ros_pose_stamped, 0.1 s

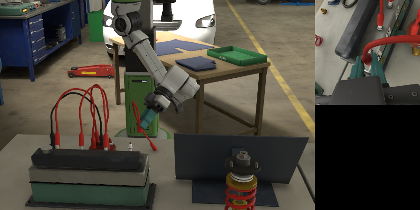R 867 133 1005, 57 -51 -64, -79 -54 -27, 17. Base. Camera 2138 318 1578, -93 -9 -36, -9 100 -1
pose: {position: {x: 0.8675, y: 0.1332, z: 1.0047}, orientation: {x: 0.774, y: -0.471, z: 0.416, w: 0.078}}
gripper: {position: 0.0169}
base: {forward: 0.0000, left: 0.0000, turn_left: 0.000}

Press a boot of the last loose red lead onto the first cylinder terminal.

pose: {position: {x: 0.8893, y: 0.1096, z: 0.9923}, orientation: {x: 0.764, y: -0.445, z: 0.456, w: 0.100}}
gripper: {position: 0.0000}
